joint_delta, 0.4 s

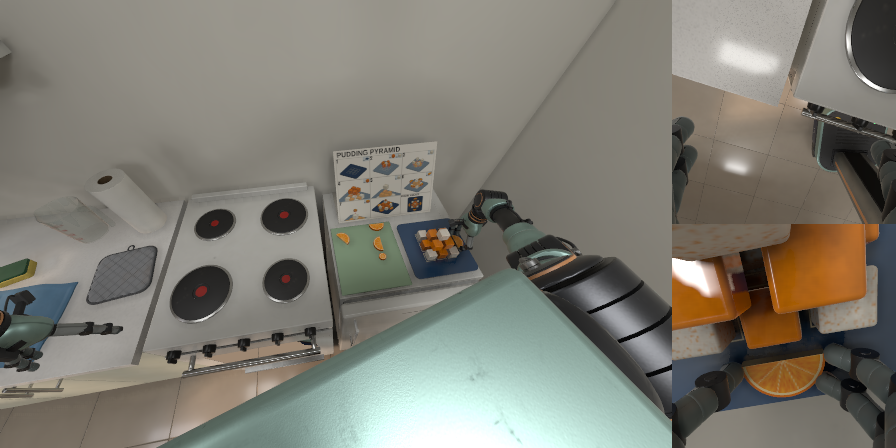R joints 8 50 47 54 -70 -11, 357 -670 29, 0 -1 -100, 92 -39 1, 56, tips 0 -39 145, 12 37 147, -12 31 147. L joints 4 59 107 62 -102 105, 420 457 244, 0 0 -100, 0 -100 0, 126, tips 0 75 145, 12 -74 147, -12 -74 147. Torso joints 888. Base. Head -24 54. Camera 120 -30 790, 54 -24 -81, -41 -91 0

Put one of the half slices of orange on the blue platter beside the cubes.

R495504509503496505507t500496500i500504500m500504500 L500500500500499500500 B500500500
